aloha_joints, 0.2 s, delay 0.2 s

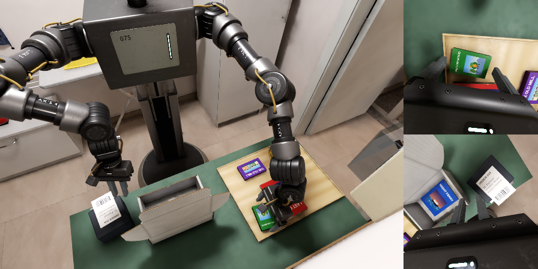R joints 110 20 -127 120 -61 -16 22, 512 -192 1031, 33 -6 -94, -28 -96 -3, 25. L joints 85 17 -133 41 -45 37 -139, 671 290 897, 0 -21 -98, -100 0 0, 106. Torso joints 845. Base. Camera 896 -3 1755, -59 15 -79, 26 96 -2
[1.482, 0.289, -2.326, 0.722, -0.778, 0.653, -2.423, 0.96, 1.914, 0.346, -2.214, 2.089, -1.057, -0.285, 0.381, 0.22, 0.845, 0.000, 0.000, 0.000]

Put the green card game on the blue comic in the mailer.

[1.430, 0.255, -2.356, 0.637, -0.743, 0.693, -2.424, 0.89, 1.913, 0.346, -2.214, 2.087, -1.056, -0.284, 0.379, 0.22, 0.845, 0.000, 0.000, 0.000]
